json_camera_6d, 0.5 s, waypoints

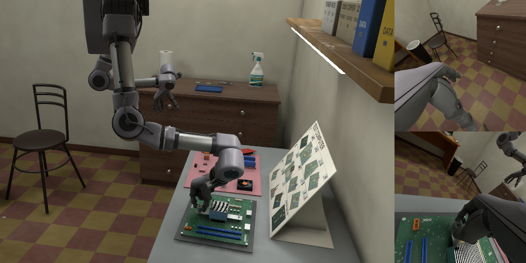R 11 247 1147, -4 92 38, -65 -32 69, 6, tips 15 32 125, 22 64 126, 5 43 74, -11 40 66, -27 37 59. L -145 -122 1800, 34 84 42, 78 0 -63, 96, tips 15 12 123, 26 -105 124, 5 -106 125, -16 -106 122, -40 -102 103. Base. Camera 713, 4 -92 -38
{"right": {"position": [0.011, 0.247, 1.147], "rotation": [-0.757, 0.218, -0.616, -0.652, -0.315, 0.690], "gripper": 0.006, "thumb": [0.015, 0.032, 0.125], "index": [0.022, 0.064, 0.126], "middle": [0.005, 0.043, 0.074], "ring": [-0.011, 0.040, 0.066], "little": [-0.027, 0.037, 0.059]}, "left": {"position": [-0.145, -0.122, 1.800], "rotation": [0.532, -0.540, 0.652, 0.775, 0.001, -0.632], "gripper": 0.096, "thumb": [0.015, 0.012, 0.123], "index": [0.026, -0.105, 0.124], "middle": [0.005, -0.106, 0.125], "ring": [-0.016, -0.106, 0.122], "little": [-0.040, -0.102, 0.103]}, "base": [0.000, 0.000, 0.000]}

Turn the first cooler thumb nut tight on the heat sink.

{"right": {"position": [0.011, 0.248, 1.145], "rotation": [-0.988, 0.019, -0.155, -0.150, -0.382, 0.912], "gripper": 0.000, "thumb": [0.017, 0.046, 0.120], "index": [0.021, 0.046, 0.120], "middle": [0.005, 0.043, 0.068], "ring": [-0.011, 0.040, 0.061], "little": [-0.027, 0.037, 0.056]}, "left": {"position": [-0.145, -0.123, 1.800], "rotation": [0.532, -0.540, 0.652, 0.775, 0.002, -0.632], "gripper": 0.096, "thumb": [0.015, 0.012, 0.123], "index": [0.026, -0.105, 0.124], "middle": [0.005, -0.106, 0.125], "ring": [-0.016, -0.106, 0.122], "little": [-0.040, -0.102, 0.103]}, "base": [0.000, 0.000, 0.000]}
